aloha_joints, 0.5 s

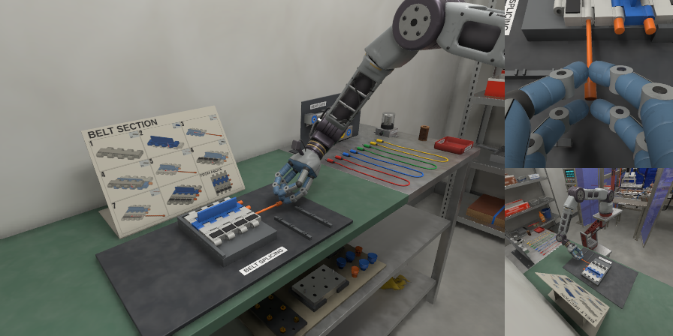R joints 87 69 75 -119 -65 129, 389 -625 65, 79 15 -60, 19 -98 0, 0, tips 18 -7 147, 18 7 147, -18 8 147, -18 -8 147. Torso joints 584. Base. Camera 841 39 490, -44 -81 -39, -87 49 -3
[1.522, 1.210, 1.309, -2.074, -1.135, 2.260, 0.00, 0.018, -0.007, 0.147, 0.018, 0.007, 0.147, -0.018, 0.008, 0.147, -0.018, -0.008, 0.147, 0.584, 0.000, 0.000, 0.000]

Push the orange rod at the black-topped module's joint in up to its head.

[1.439, 1.210, 1.330, -2.009, -1.082, 2.264, 0.00, 0.018, 0.000, 0.145, 0.018, -0.001, 0.144, -0.018, 0.002, 0.145, -0.018, 0.000, 0.144, 0.584, 0.000, 0.000, 0.000]
